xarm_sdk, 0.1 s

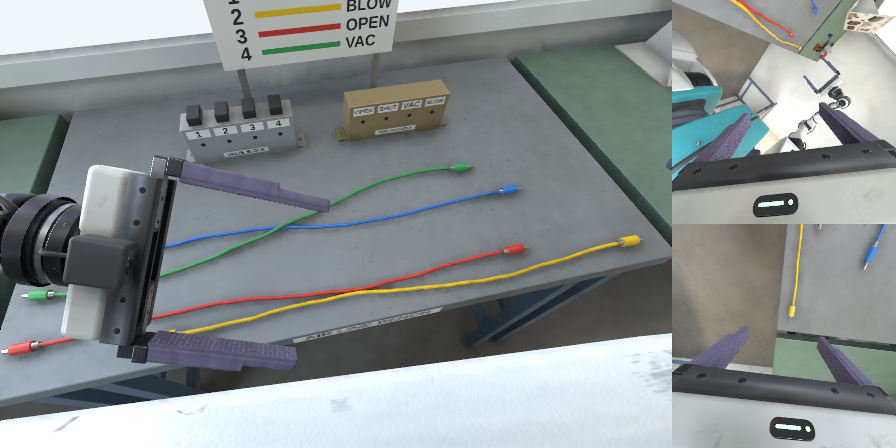R 338 -544 155, 2 -24 -97, 100 7 0, 128. L 255 11 231, -18 -95 -27, 76 -30 57, 128. Base. Head -7 57. Camera 139 -8 500, 54 -6 -84, -12 -99 0
right.set_servo_cartesian([338.5, -544.4, 154.9, 179.8, 14.2, 93.9])
right.set_gripper_position(850)
left.set_servo_cartesian([254.8, 11.4, 231.5, 114.9, 50.8, 9.2])
left.set_gripper_position(850)
base.move(0.0, 0.0, 0.0)
head.move(-6.9, 57.3)

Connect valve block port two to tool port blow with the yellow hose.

right.set_servo_cartesian([338.4, -544.6, 154.6, 179.8, 14.2, 93.9])
left.set_servo_cartesian([215.5, 16.0, 210.2, 118.9, 32.3, -7.3])
head.move(-6.8, 57.2)
